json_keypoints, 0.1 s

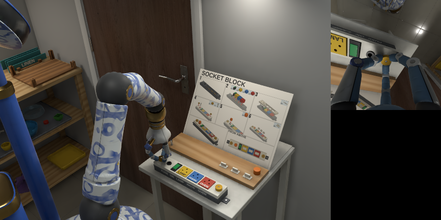R 397 240 54, 0 0 -100, -8 100 0, 18, tips 0 -17 146, 15 8 146, -15 8 146. Base. Camera -102 -731 934, 41 75 -52, 84 -53 -10
{"arm": {"points": [396.7, 240.4, 174.0, 398.1, 221.5, 54.0, 395.1, 259.4, 54.0], "thumb": [0.0, -16.7, 145.6], "index": [15.1, 8.4, 145.8], "middle": [-14.9, 8.2, 145.6]}, "base": [0.0, 0.0, 0.000]}

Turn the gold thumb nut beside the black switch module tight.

{"arm": {"points": [396.7, 240.6, 174.8, 392.4, 230.0, 54.8, 400.9, 251.4, 54.8], "thumb": [0.0, -3.2, 138.7], "index": [-2.9, -0.9, 135.7], "middle": [2.6, -1.0, 135.6]}, "base": [0.0, 0.1, 0.000]}
